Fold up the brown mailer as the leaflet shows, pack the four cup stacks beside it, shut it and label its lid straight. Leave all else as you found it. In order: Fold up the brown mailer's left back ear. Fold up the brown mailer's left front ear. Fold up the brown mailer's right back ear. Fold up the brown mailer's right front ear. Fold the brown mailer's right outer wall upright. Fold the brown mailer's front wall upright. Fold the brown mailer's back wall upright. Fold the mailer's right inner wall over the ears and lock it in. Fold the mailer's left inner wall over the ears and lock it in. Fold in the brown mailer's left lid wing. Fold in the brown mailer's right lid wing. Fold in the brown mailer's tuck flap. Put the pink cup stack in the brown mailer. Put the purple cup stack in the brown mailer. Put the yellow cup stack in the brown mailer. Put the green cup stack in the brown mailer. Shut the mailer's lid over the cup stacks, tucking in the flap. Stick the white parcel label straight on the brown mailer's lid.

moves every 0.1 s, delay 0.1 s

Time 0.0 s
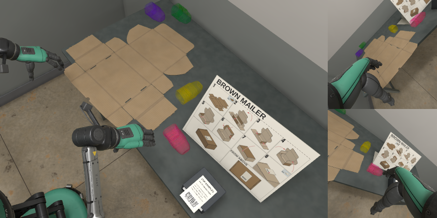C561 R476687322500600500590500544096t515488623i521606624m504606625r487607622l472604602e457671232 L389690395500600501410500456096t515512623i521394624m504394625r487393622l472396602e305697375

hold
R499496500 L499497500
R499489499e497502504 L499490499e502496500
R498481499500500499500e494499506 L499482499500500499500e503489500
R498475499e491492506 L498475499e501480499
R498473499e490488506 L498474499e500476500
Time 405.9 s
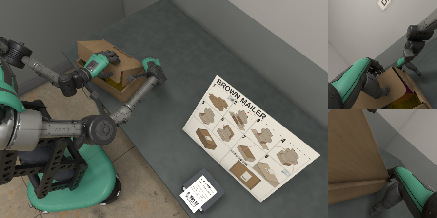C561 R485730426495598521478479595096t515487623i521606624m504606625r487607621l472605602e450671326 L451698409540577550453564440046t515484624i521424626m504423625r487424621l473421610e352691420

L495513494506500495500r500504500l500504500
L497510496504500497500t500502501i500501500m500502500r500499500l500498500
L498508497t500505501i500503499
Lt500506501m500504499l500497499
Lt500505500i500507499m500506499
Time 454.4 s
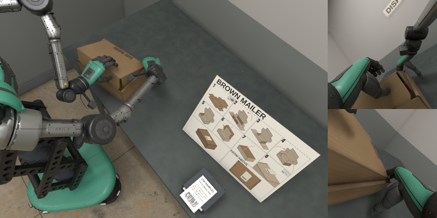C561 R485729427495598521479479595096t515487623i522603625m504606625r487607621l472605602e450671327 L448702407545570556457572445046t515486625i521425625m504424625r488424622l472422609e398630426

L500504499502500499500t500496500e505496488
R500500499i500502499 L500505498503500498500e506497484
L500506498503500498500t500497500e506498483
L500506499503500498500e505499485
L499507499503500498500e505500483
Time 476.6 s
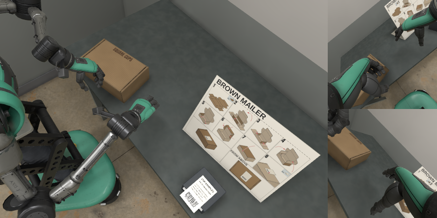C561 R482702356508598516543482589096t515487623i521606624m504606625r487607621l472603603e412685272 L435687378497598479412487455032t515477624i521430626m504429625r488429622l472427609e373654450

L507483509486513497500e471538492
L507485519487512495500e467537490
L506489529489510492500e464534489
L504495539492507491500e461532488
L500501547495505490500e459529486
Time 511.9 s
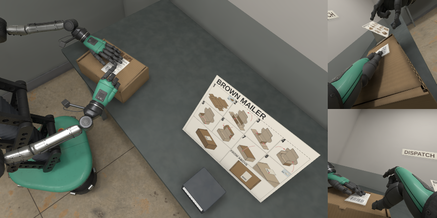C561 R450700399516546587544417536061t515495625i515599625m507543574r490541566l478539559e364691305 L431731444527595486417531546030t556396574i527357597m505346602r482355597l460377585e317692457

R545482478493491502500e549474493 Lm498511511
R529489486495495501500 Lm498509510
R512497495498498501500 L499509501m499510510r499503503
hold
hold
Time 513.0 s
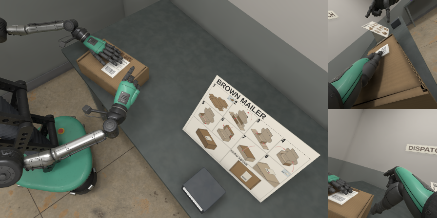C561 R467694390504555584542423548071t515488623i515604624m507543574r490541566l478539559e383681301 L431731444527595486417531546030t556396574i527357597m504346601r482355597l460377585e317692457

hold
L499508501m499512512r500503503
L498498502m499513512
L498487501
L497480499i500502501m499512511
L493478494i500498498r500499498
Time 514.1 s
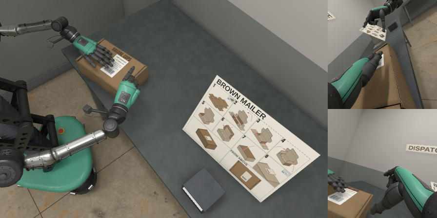C561 R467694390504555584542423548071t515488623i515604624m507543574r490541566l478539559e383681301 L422723434523597488415526546027t556396574i527357597m504353608r482355598l460377585e309693456

L499514498r500499499
L500514500m500499498r500499498e500501495
L500514500m500498497
L499514500m500498497
L499514500m500499499r500499499
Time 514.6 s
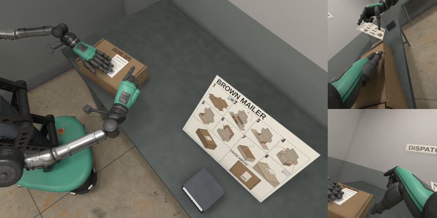C561 R467694390504555584542423549071t515488623i515604624m507543574r490541566l478539559e383681301 L421730432523597487415526546030t556396574i527357597m504346602r482355598l460377585e307694453

L499512500
Lm500501501r500501500
Lm500502501
hold
Lm500503503r500502502
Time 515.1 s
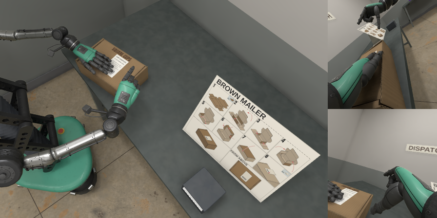C561 R467694390504555584542423548071t515488623i515604624m507543574r490541566l478539559e383681301 L421732432526596486416530546032t556396574i527355595m504344598r482353595l460377585e306694453

L499507500i501502502m500504504
Li501502503m501504503r501502502
L499508500i501503503m501504503r501502501
Lm501503502r500502500
Lm500502501r500501500
Li500503503m500502501r500500498
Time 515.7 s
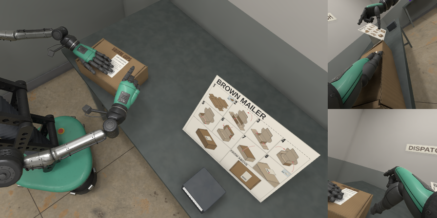C561 R467694390504555584542423548071t515488623i515604624m507543574r490541566l478539559e383681301 L421732432527595486416530546032t556396574i527355595m505343598r482353594l460377585e306694453

Lm500503501r500501499
Lm500506506r500502500
Lm500508508r500503503l500501501
L499499500m500506507r500504504
L499485501m500506508r500504505
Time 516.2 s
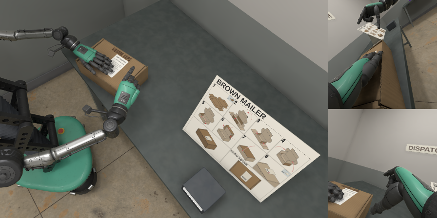C561 R467694390504555584542423548071t515488623i515604624m507543574r490541566l478539559e383681301 L421732432526596486416529546032t556396574i527355594m504344596r482353592l460377585e306694453

L499473502i500504505m501505507r500503504
L500465502i500501502r500501503l500499500
L496467509501499501500i500499499m500498500
L488473523500496501500i500498498m500497498r500501502
L481480536500493501500i500498498r500500501l500500499e480496511
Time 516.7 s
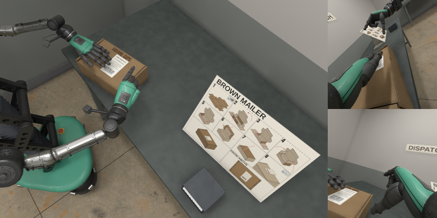C561 R467694390504555584542423548071t515488623i515604624m507543574r490541566l478539559e383681301 L419718435523597488415526545029t556396574i527358599m505347603r482357598l460377585e307693456

L476483543500491500500m500499498l500499498e475495510
L474484546500491500500m500498498r500499500e473493511
L474485547500491500500r500499499l500499499
L475485547500491500500i500500499m500497497l500499498
L475484547500490501500m500498497
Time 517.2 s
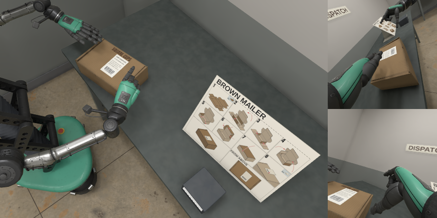C561 R467694390504555584542423548071t515488623i515604624m507543574r490541566l478539559e383681301 L407709458525596491409526531030t556396574i527356597m505346602r482356598l460378586e295690462

L480487537500492501500
L490494519
Lm500499498
Li500500501
Lm500499498
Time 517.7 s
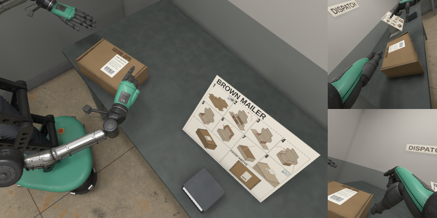C561 R467694390504555584542423548071t515488623i515604624m507543574r490541566l478539559e383681301 L400705470525597493406526523029t556396574i527356596m505348604r482355597l461379588e287686465

hold
hold
Li500500499
hold
Li500500499
hold
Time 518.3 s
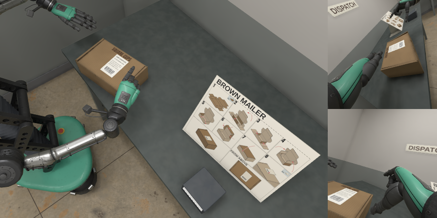C561 R467694390504555584542423548071t515488623i515604624m507543574r490541566l478539559e383681301 L401705470525597494406526523028t556396574i527357597m505350606r482355597l461379588e288686465

hold
hold
hold
hold
hold
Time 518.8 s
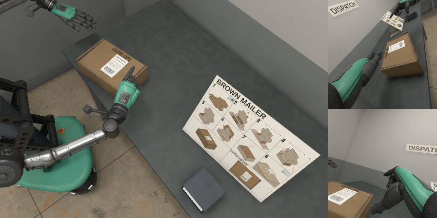C561 R467694390504555584542423548071t515488623i515604624m507543574r490541566l478539559e383681301 L401705470525597494406526523028t556396574i527357596m505350606r482355597l461379588e288686465

hold
hold
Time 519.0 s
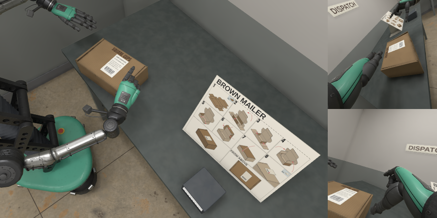C561 R467694390504555584542423548071t515488623i515604624m507543574r490541566l478539559e383681301 L401705470525597494406526523028t556396574i527357596m505350606r482355597l461379587e288686465

hold
hold
hold
hold
hold
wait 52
done
